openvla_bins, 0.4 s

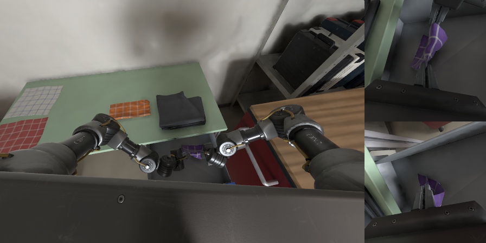R 137 182 782, -8 9 99, 17 98 -8, 2. L 14 202 770, 42 0 91, 17 98 -8, 4. Base. Head 3 58. Camera 1513, 0 -53 -85

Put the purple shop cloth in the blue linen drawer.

131 149 130 128 128 128 3 131 149 130 128 128 128 0 128 128 128 128 128
